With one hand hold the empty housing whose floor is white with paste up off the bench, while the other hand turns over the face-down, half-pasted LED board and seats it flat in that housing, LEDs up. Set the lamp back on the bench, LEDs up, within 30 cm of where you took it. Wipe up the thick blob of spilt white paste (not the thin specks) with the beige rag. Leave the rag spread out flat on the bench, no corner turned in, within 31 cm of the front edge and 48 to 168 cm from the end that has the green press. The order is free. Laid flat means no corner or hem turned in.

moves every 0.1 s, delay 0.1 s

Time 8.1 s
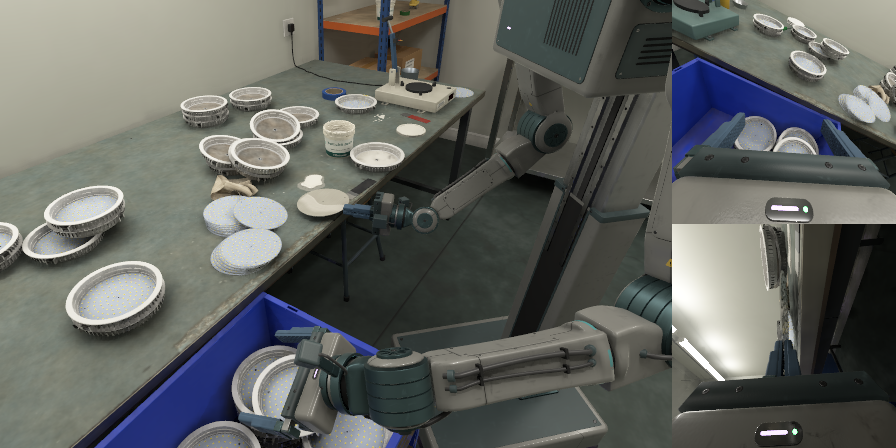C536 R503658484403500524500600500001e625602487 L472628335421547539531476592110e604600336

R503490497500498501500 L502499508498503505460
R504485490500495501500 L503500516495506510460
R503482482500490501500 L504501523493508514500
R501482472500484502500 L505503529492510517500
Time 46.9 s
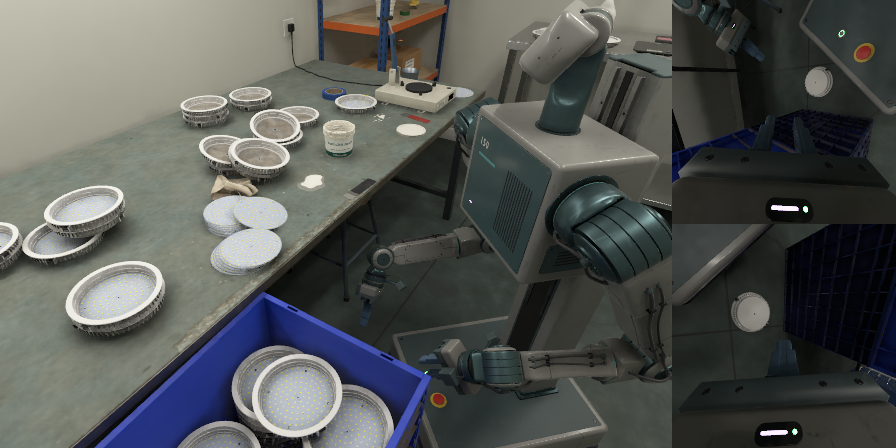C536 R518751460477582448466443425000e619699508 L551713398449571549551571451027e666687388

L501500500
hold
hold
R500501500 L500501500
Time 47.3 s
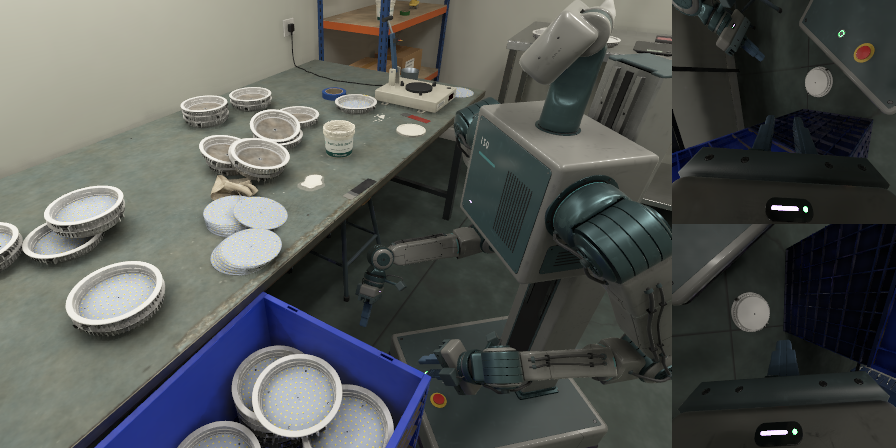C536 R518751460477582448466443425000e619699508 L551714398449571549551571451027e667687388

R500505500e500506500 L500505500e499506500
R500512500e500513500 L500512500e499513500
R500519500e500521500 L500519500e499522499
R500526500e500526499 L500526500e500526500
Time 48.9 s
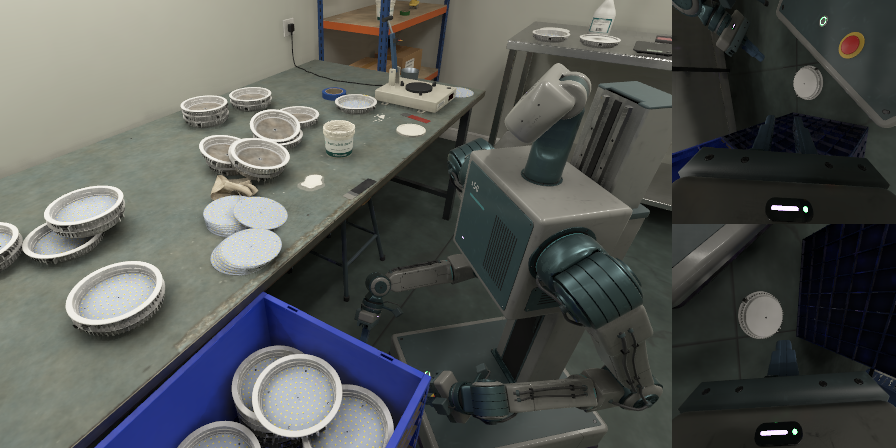C536 R518781460477582448466443425000e619727507 L551744398449571549551571451027e667715388

R501527500e500529500 L500528500e499529500
R501526500e501529500 L500526500e499529500
R501520500e501528500 L500521500e499529500
R500514500e500520500 L500514500e499521499
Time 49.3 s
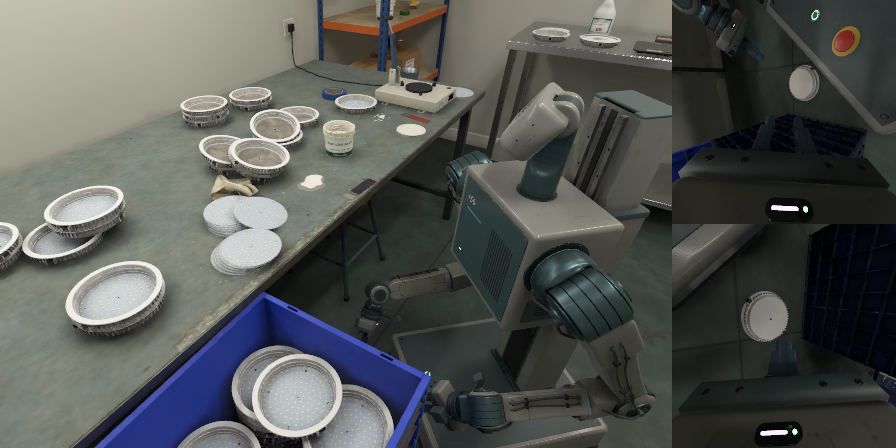C536 R518791460477582448466443425000e619738507 L551754398449571549551571451027e667727388

hold
hold
L501500500
hold
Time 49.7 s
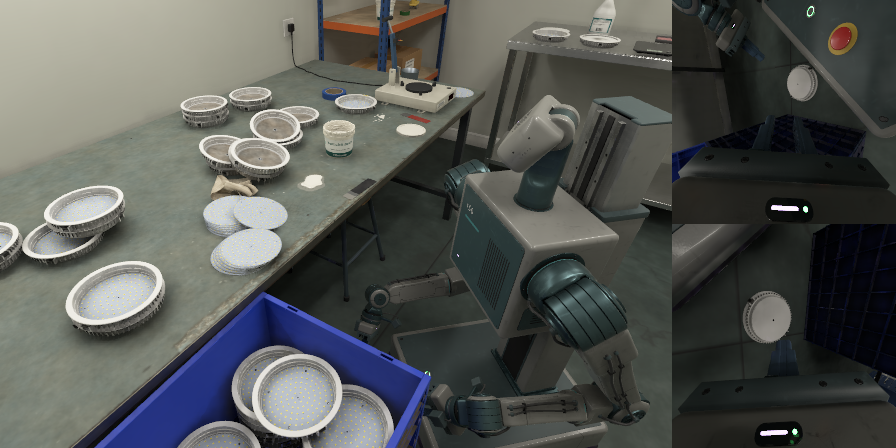C536 R518794460477582448466443425000e619741507 L551756398449571549551571451027e667730387

hold
R498505497
R494511493500499500500
R489523486
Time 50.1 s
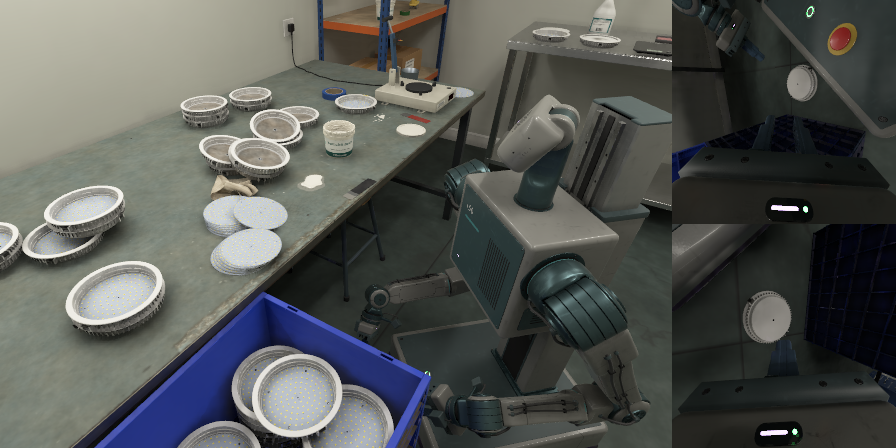C536 R518794460477582448466443425000e619741507 L551756398449571549551571451027e667730387

R484532480501498500500
R480541476501497500500
R478545473501497500500
R477547472501497500500
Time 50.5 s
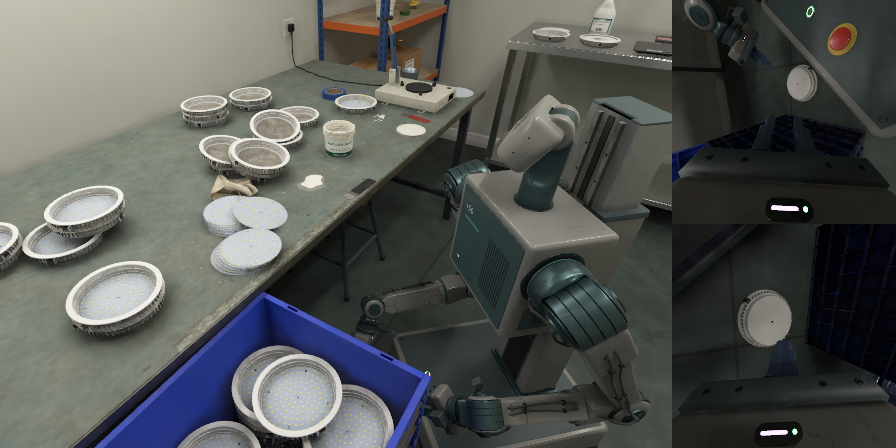C536 R513803454478582447468443425000e613743500 L551756398449571549551571451027e667730388

R477547471501497500500
R476547471501497500500
R477547471501497500500
R478545473501497500500
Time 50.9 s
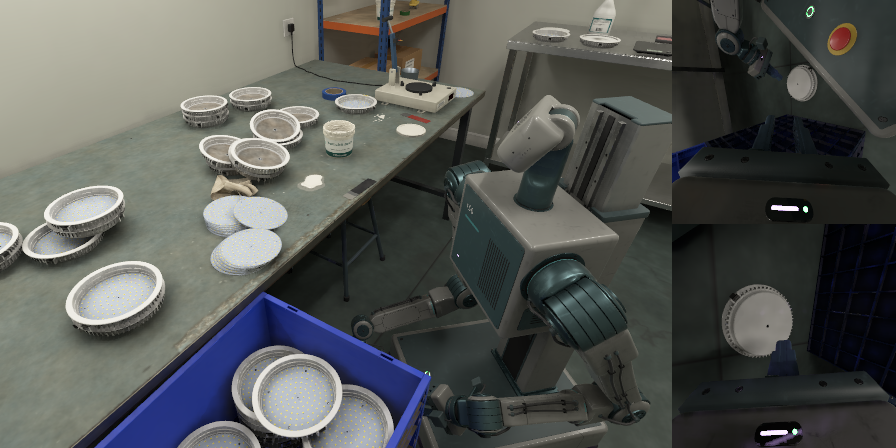C536 R506818445480582447470443423000e602746491 L551756398449571549551571451027e667730388

R480542475
R484535481501498500500
R489528487
R494520493
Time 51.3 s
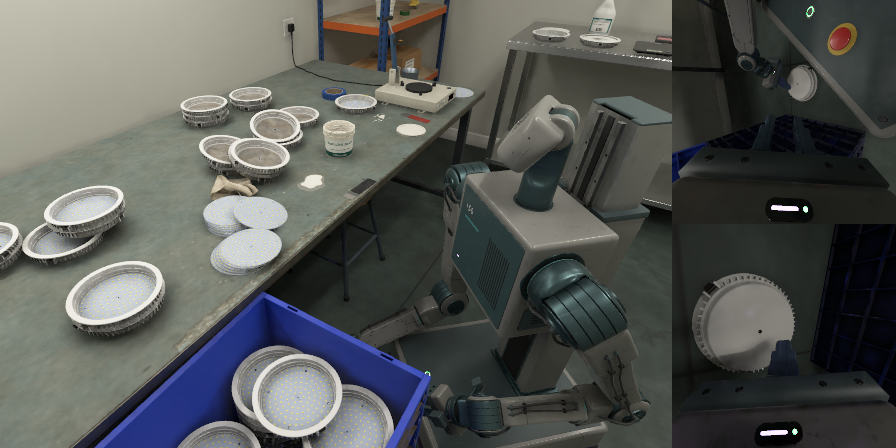C536 R499834436481583447473444422000e586746484 L551756398449571549551571451027e667730388

R498515497
R500512499
R500510500500500500500
R500508500
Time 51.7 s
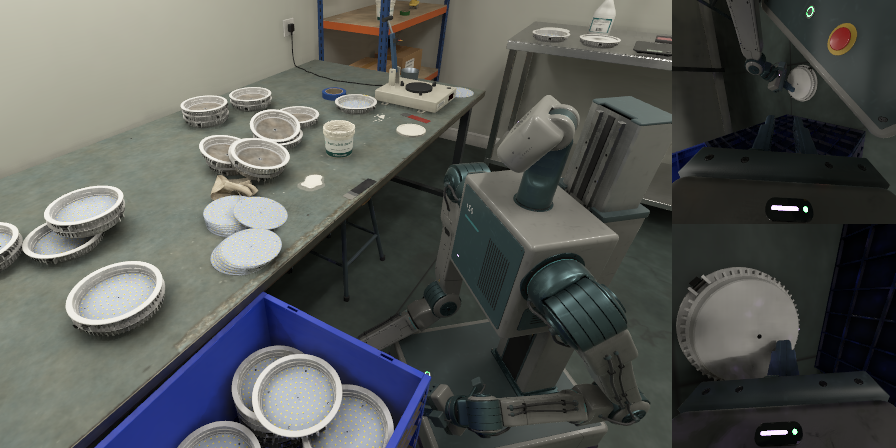C536 R498839435482583447473444421000e583746483 L551756398449571549551571451027e667730388

R500505500
R500503500
hold
hold
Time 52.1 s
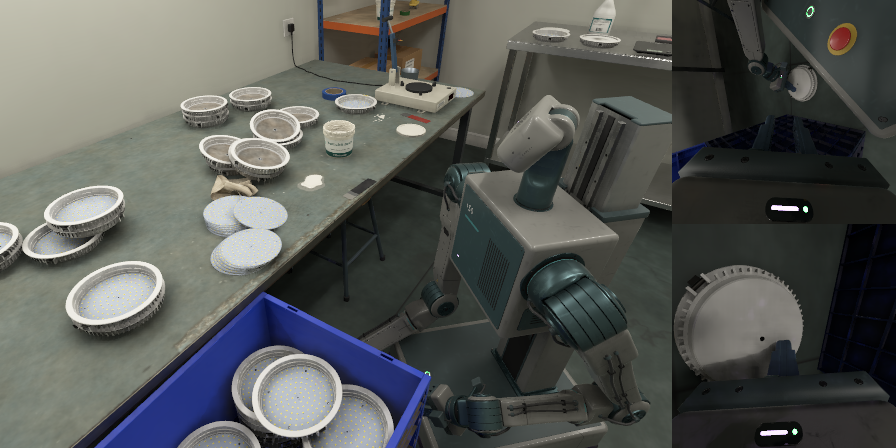C536 R498841435482583447473444421000e581746483 L551756398449571549551571451027e667730388

R500499500
hold
hold
hold
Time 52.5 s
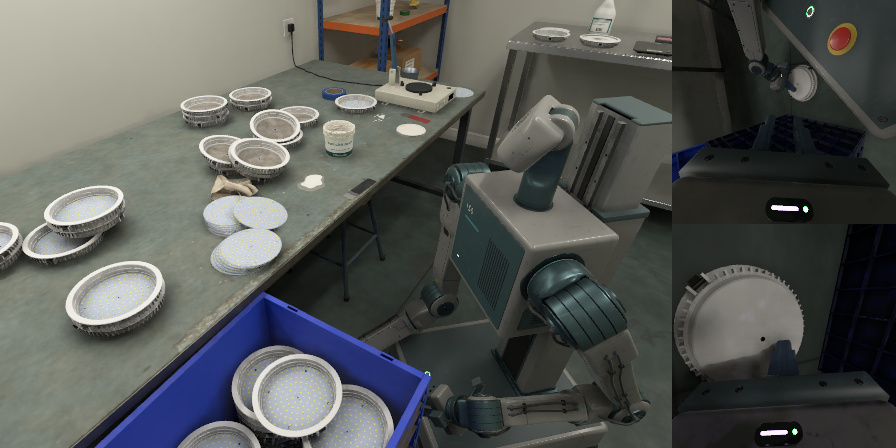C536 R498841435482583447473444421000e581746483 L551756398449571549551571451027e667730388

R500500500
R500501500
R500502500
R500503500
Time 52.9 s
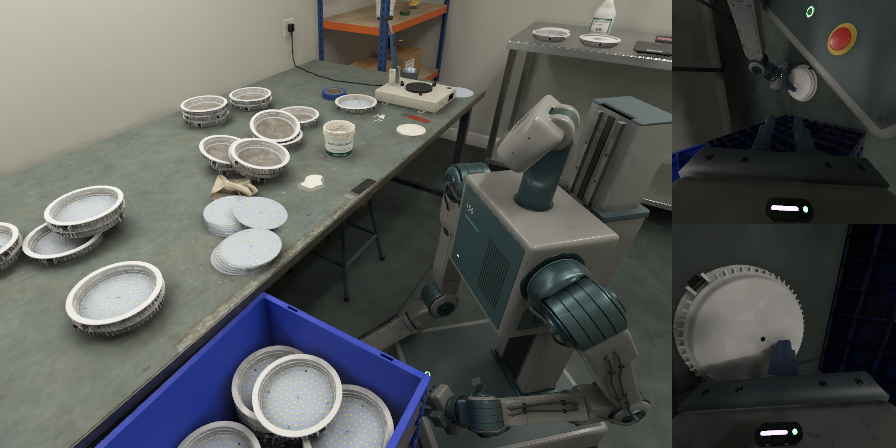C536 R498842435482583447473444421000e581746483 L551756398449571549551571451027e667730388

R499503500
R497502499
R493501497
R489502495
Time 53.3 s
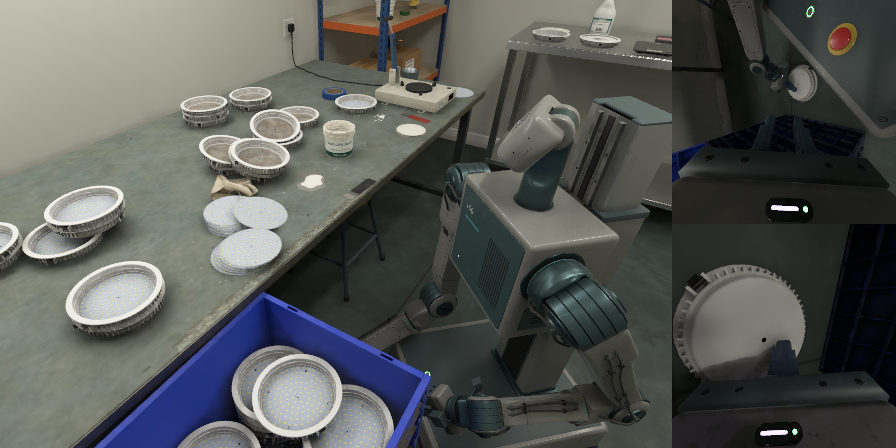C536 R498842435482583447473444422000e579745483 L551756398449571549551571451027e667730388

R486502494
R484502493
R481502492
R481502492
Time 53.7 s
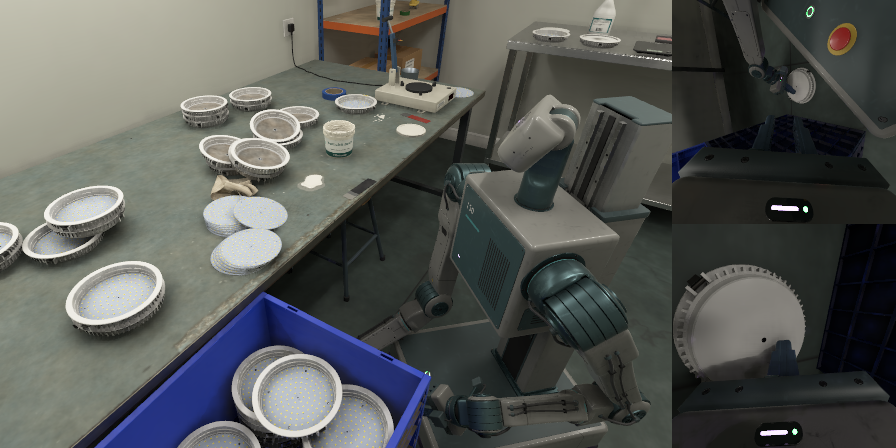C536 R494842433482583447473444422000e575745482 L551756398449571549551571451027e667730388

R481502492
R481502492
R481502492
R481502492
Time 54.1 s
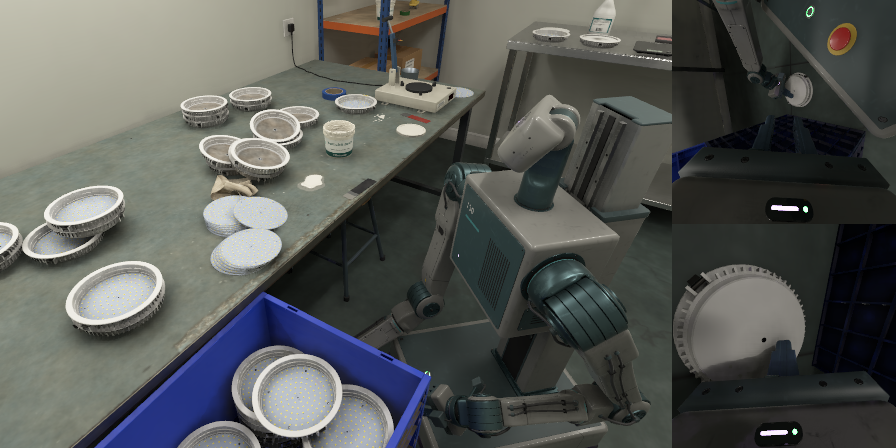C536 R488842431482583447473444422000e568743480 L551756398449571549551571451027e667730388

R481502492
R481502492
R481502492
R481502492
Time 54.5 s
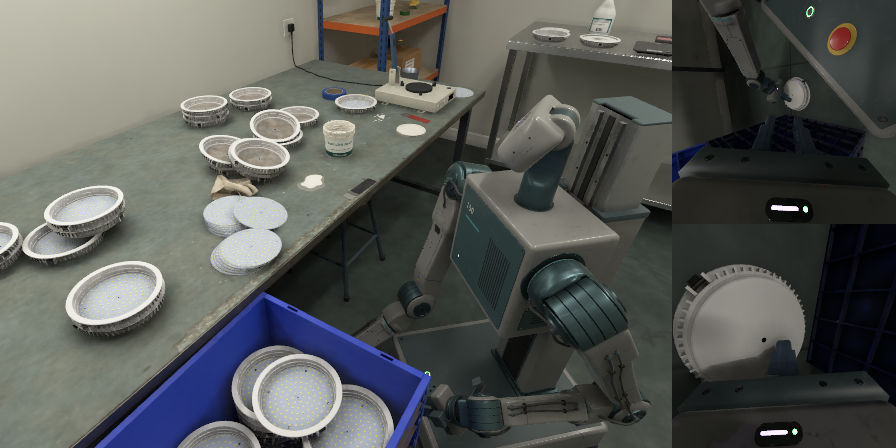C536 R482842428482583447473444422000e560741478 L551756398449571549551571451027e667730388

R482502492
R483502493
R487502495
R491502497
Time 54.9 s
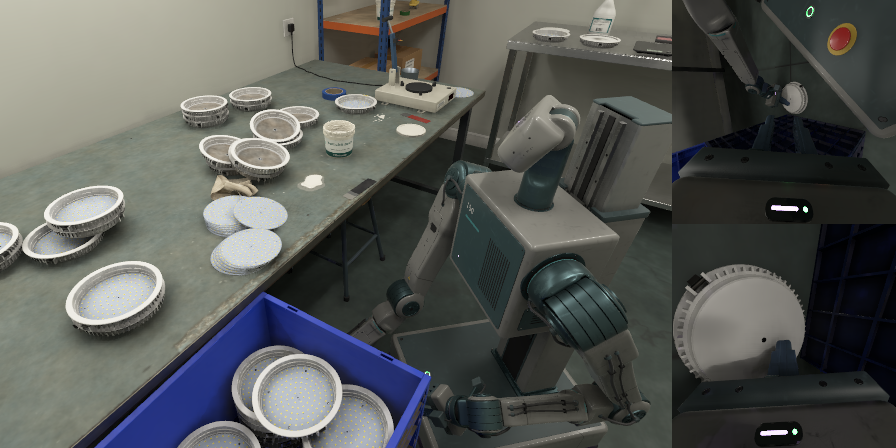C536 R476842425482583447473444422000e550737476 L551756398449571549551571451027e667730388

R495502498
hold
hold
hold
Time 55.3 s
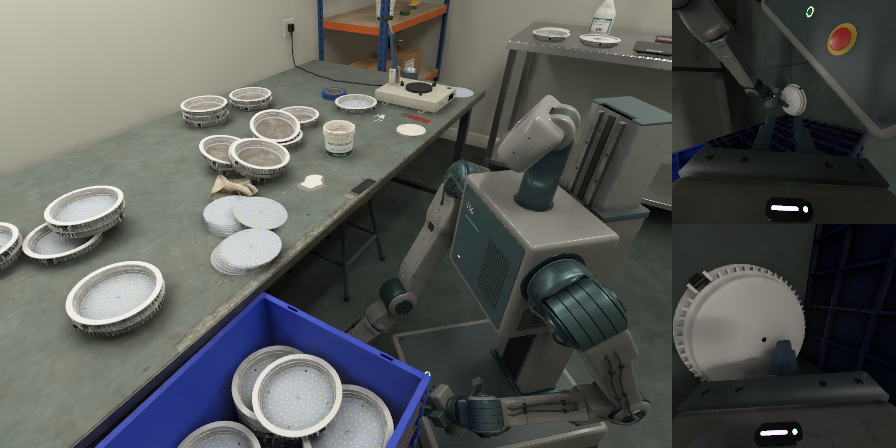C536 R473842424482583447473444422000e545735475 L551756398449571549551571451027e667730388

hold
R501499501500500500526
R502496503
R505491508501500500500
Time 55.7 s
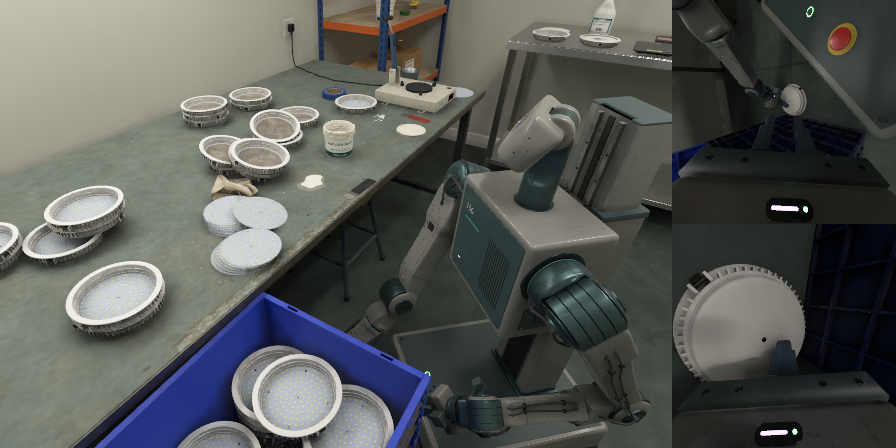C536 R473842424482583447473444422000e546735475 L551756398449571549551571451027e667730388

R508486513502501499500
R514487522505502498500
R520491531508504497500
R526497539511505496500
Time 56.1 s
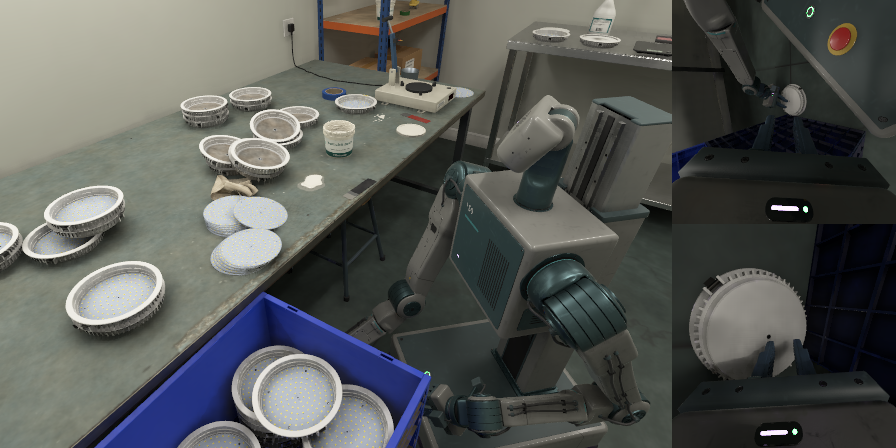C536 R475839428482584449472446421026e554739477 L551756398449571549551571451027e667730388

R529501544513506495500
R531503546514506494500
R531504547514507494500
R529506544513506494500
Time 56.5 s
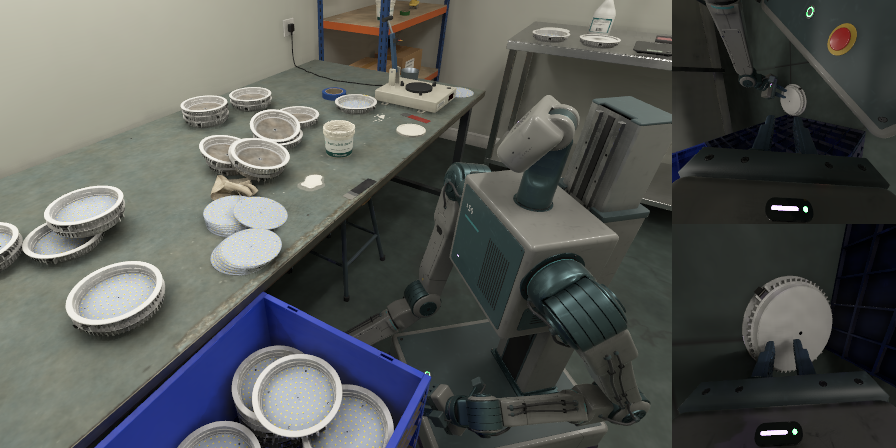C536 R484839441484591461465458416026e568744482 L551756398449571549551571451027e667730388

R525508538511505495500
R518512527508504496500
R511516516505503498500
R505519506503501499500
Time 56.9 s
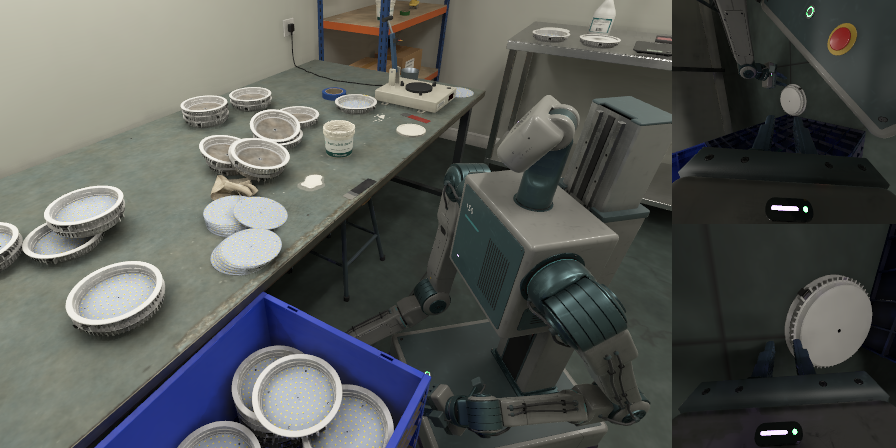C536 R492842454488596475457472414026e576745486 L551756398449571549551571451027e667730388

R501519500
R498515496
R497511495
R497505494
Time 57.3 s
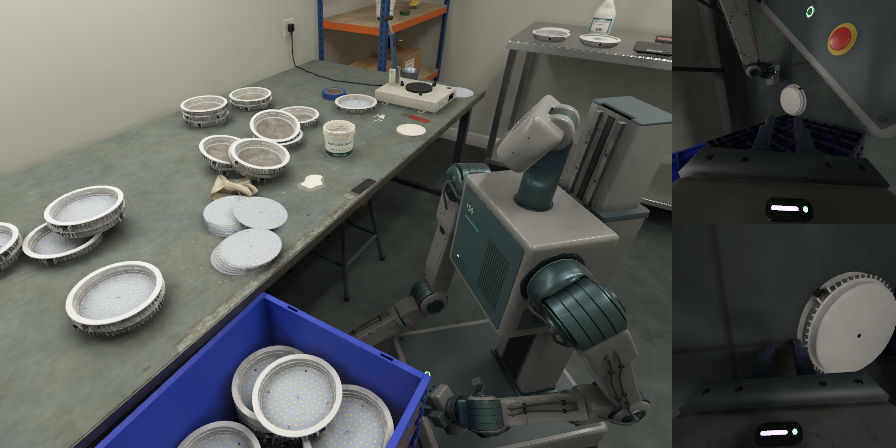C536 R493848455488597477456474414026e573745485 L551756398449571549551571451027e667730388

R498502495
hold
hold
hold
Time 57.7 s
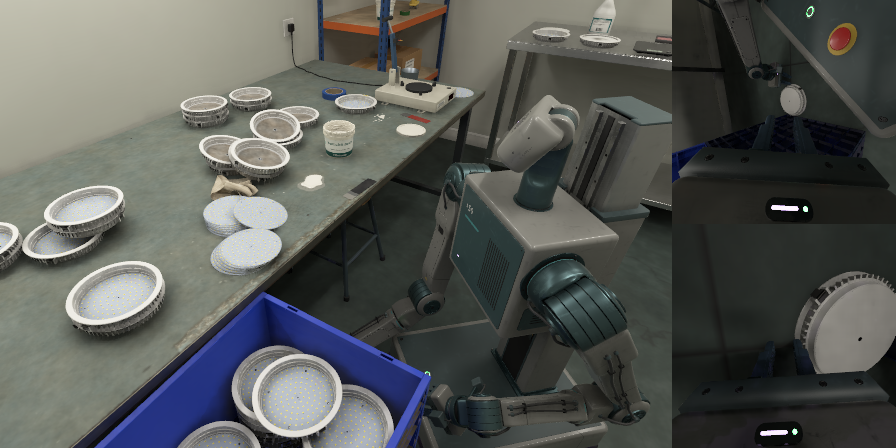C536 R492850453488597477456474414026e570744484 L551756398449571549551571451027e667730388

hold
hold
hold
hold
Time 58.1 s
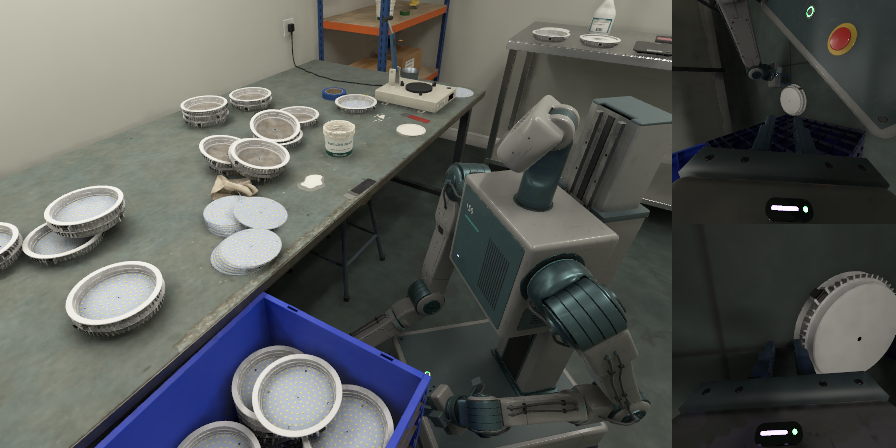C536 R492850453488597477456474414026e570744484 L551756398449571549551571451027e667730388

R499499500
hold
hold
hold
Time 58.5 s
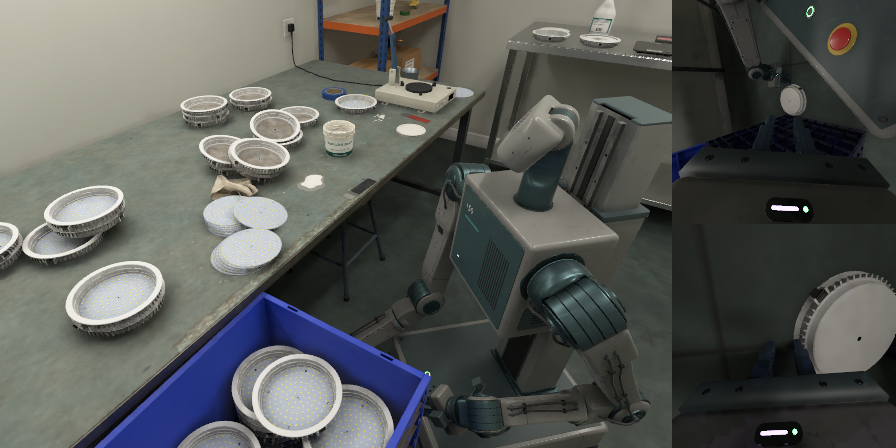C536 R492850453488597477456474414026e570744484 L551756398449571549551571451027e667730388

hold
R500499499
R499499498
R498499496
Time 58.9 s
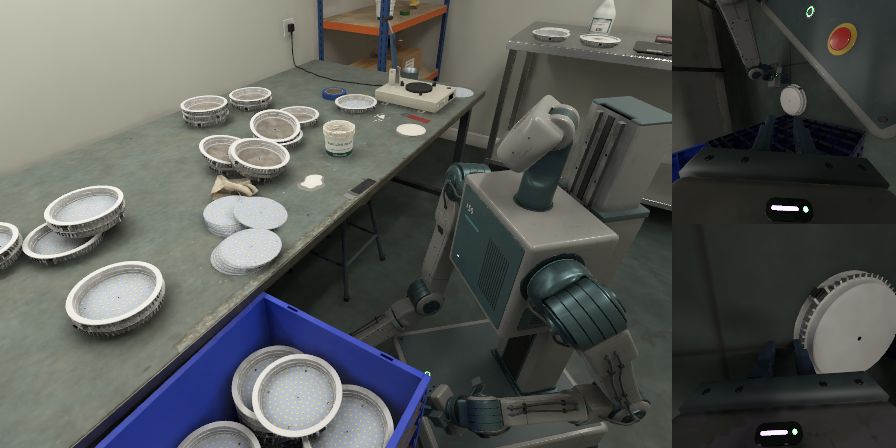C536 R492850453488597477456474414026e570744484 L551756398449571549551571451027e667730388

R498499495
R498499495
R498499495
R498499495
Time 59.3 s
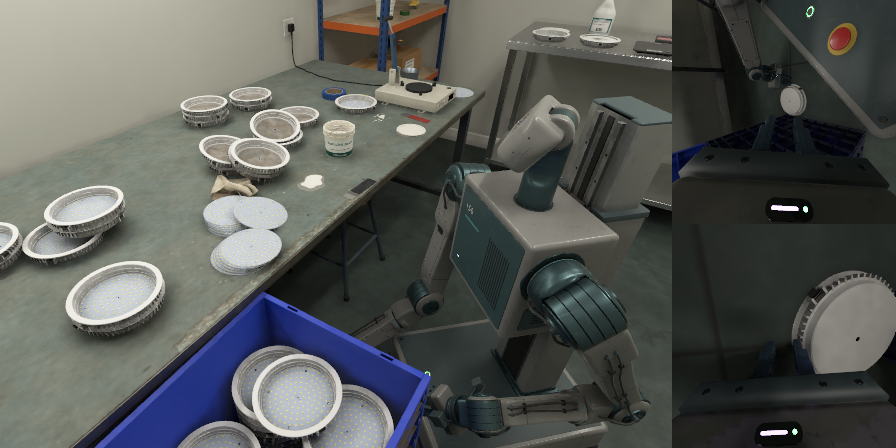C536 R491850452488597477456475414024e569744483 L551756398449571549551571451027e667730388

hold
R498499496
hold
hold
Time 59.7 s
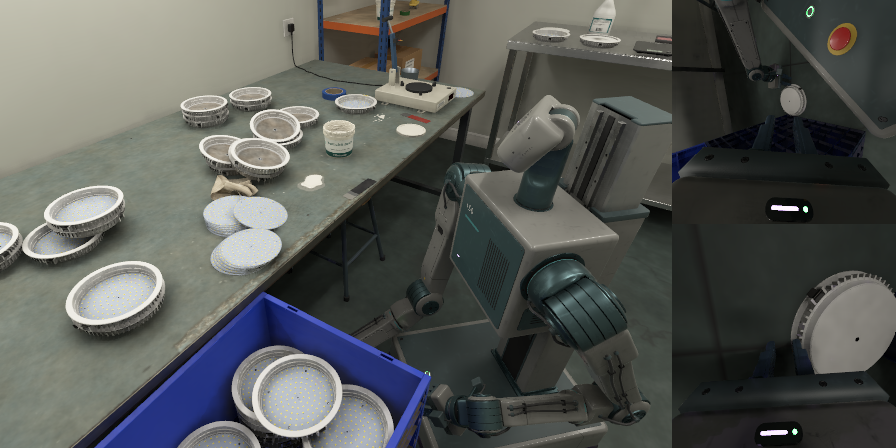C536 R491850452489597478456475413024e569744483 L551756398449571549551571451027e667730387

R498498496
R498496496498501501500
R498494496495501503500
R498491496492501504500
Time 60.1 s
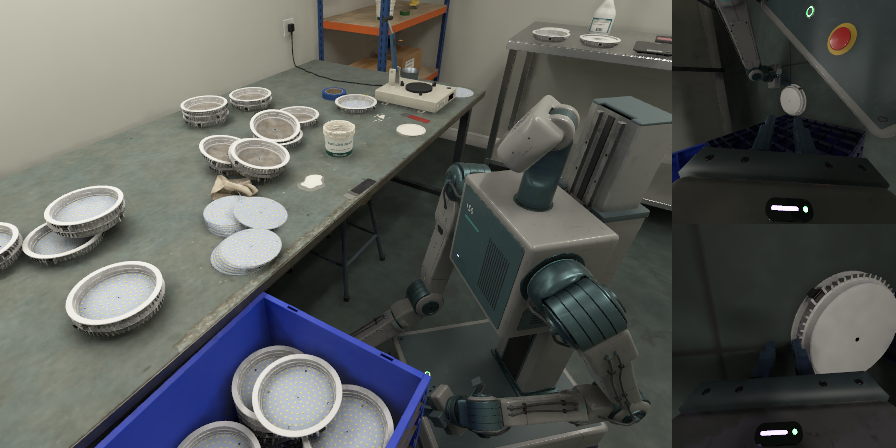C536 R491850452489597478456475413023e569744483 L551756398449571549551571451027e667730387

R497489496489500506500
R496489495487500507500
R496490494486500508500
R497491494485500508500
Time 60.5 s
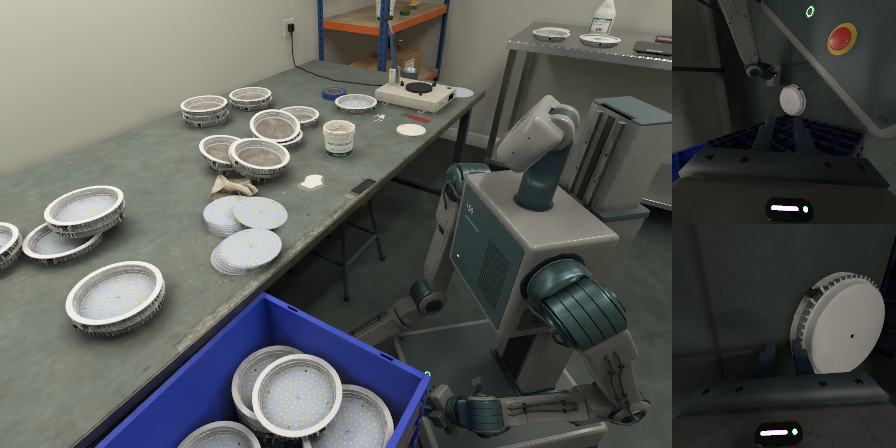C536 R491847452485594469458465416024e572745486 L551756398449571549551571451027e667730387

R496491494486500508500
R496492494486501508500
R496493494489501506500
R496494495491501505500
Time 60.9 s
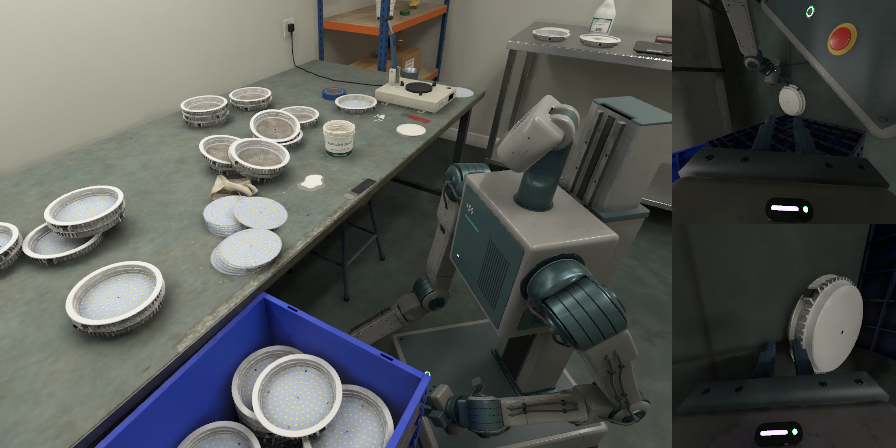C536 R491845451478587456461450422024e576746490 L551756398449571549551571451027e667730387

hold
hold
hold
hold
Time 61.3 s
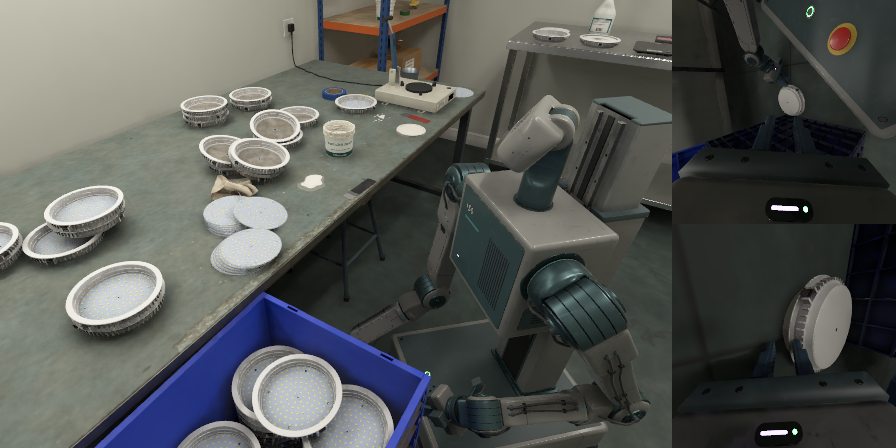C536 R490844451474583450462444427024e576746492 L551756398449571549551571451027e667730388

R498498496498500501500
R498498495497500502500
R498498495496500502500
hold
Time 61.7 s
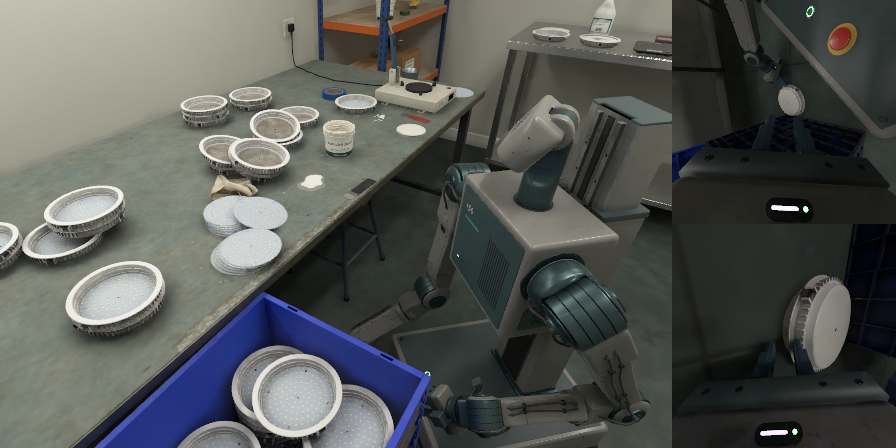C536 R490844450474581448463442427024e577746493 L551756398449571549551571451027e667730388

R498498496
hold
hold
R498498496499499501500
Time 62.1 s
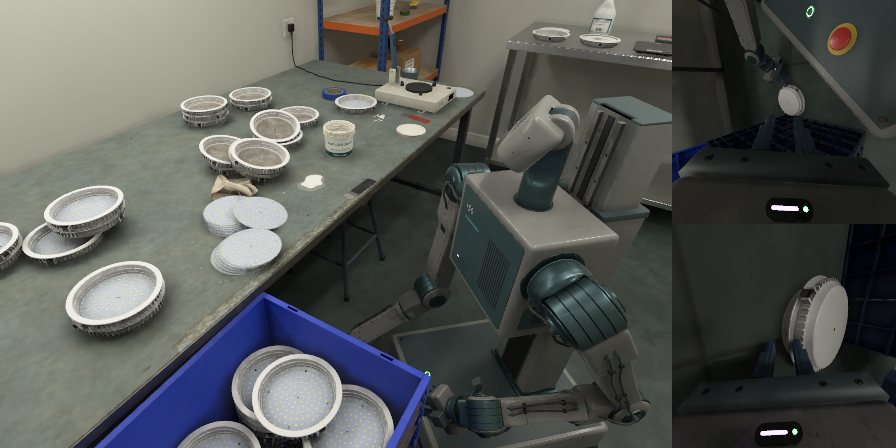C536 R490844450473580447464441428024e577746493 L551756398449571549551571451027e667730388

R498498496498497501500
R497497496497495502500
R496496496495493502500
R496495495493493503500
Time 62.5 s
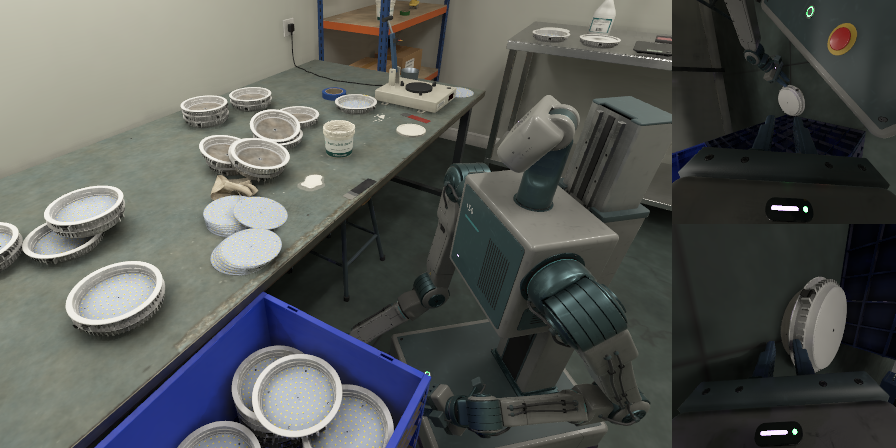C536 R490843450474579445467439428024e575746494 L551756398449571549551571451027e667730388

R495494495491494504500
R495494494489496505500
R496494493487498506500
R497494493487500506500
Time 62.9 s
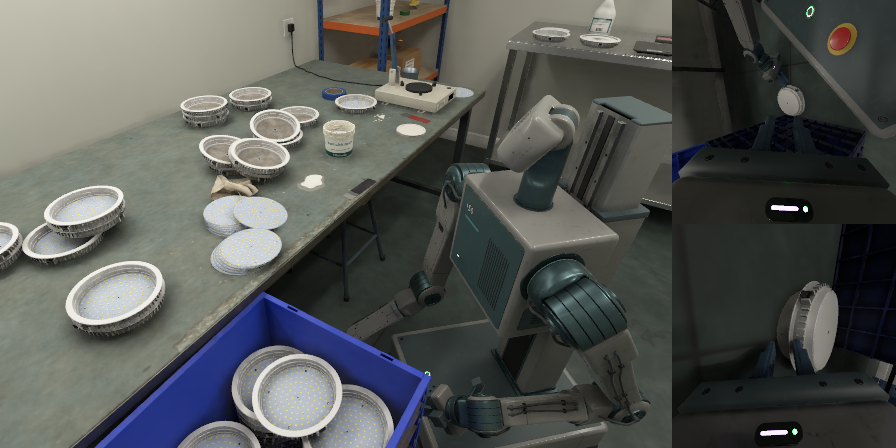C536 R489842450476574437473433431024e573745495 L551756398449571549551571451027e667730388

R496494493486501506500
R496494493487502506500
R496495493487503506500
R497495493487504506500
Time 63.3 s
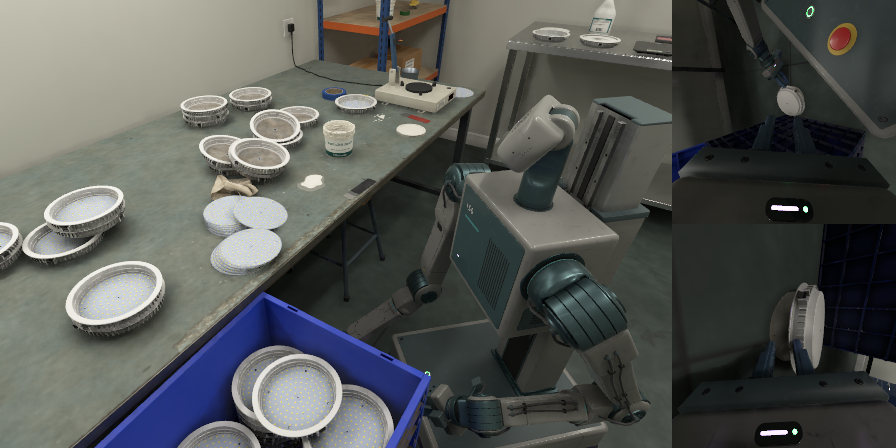C536 R489841448471561426478421443025e569745497 L551756398449571549551571451027e667730388

R497495492487504506500
R496495493488505505500
R496495493489505505500
R497496493491504504500
